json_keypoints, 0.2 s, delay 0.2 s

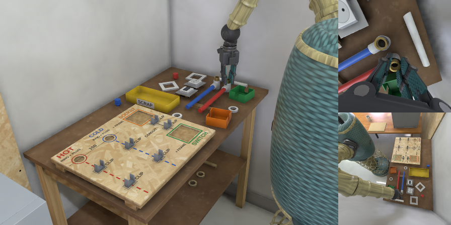R 591 -574 64, 0 -1 -100, -72 -69 1, 22. Base. Camera 10 809 739, 48 -72 -50, -84 -54 -3
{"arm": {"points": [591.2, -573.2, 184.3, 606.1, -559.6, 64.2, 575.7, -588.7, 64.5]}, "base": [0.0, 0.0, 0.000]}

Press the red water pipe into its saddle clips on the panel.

{"arm": {"points": [591.1, -572.5, 201.3, 598.6, -566.3, 81.2, 583.2, -581.0, 81.4]}}
